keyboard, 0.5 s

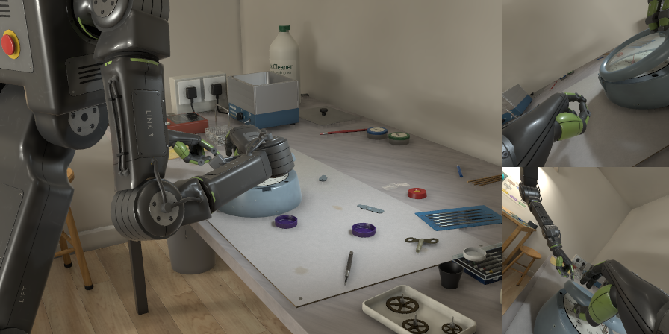R -50 436 1293, -21 73 65, -22 -68 70, 38, tips 15 20 124, 24 73 125, 6 73 125, -10 40 66, -22 39 59. L -150 528 1491, 36 93 -9, -88 31 -36, 0, tips 33 -78 94, 29 -110 122, 5 -40 64, -10 -38 59, -22 -37 54. Base. Camera 554, -1 33 94, 100 4 0

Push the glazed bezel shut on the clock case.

R> f7 s2 i1 x4
